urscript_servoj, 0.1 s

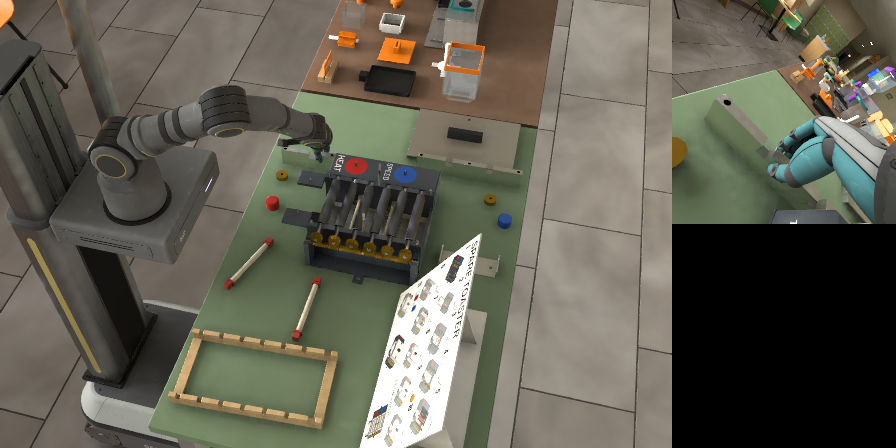R joints -4 58 39 100 7 15 -76, 376 348 43, 0 0 -100, -4 100 0, 10, tips 13 27 104, 18 50 105, 3 50 105. Torso joints 587. Base. Camera 823 -992 1458, -19 61 -77, 96 26 -3
servoj([-0.0681, 1.0100, 0.6851, 1.7379, 0.1206, 0.2572, -1.3236])
rq_move(225)
set_thumb([0.013, 0.027, 0.104])
set_index([0.018, 0.050, 0.105])
set_middle([0.003, 0.050, 0.105])
set_torso([0.587])
set_base([0.000, 0.000, 0.0000])

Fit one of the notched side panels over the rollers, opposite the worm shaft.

servoj([-0.0667, 0.9985, 0.6908, 1.7691, 0.1236, 0.2362, -1.3185])
rq_move(255)
set_thumb([0.013, 0.033, 0.102])
set_index([0.018, 0.046, 0.103])
set_middle([0.003, 0.047, 0.104])
set_base([0.000, 0.000, 0.0001])
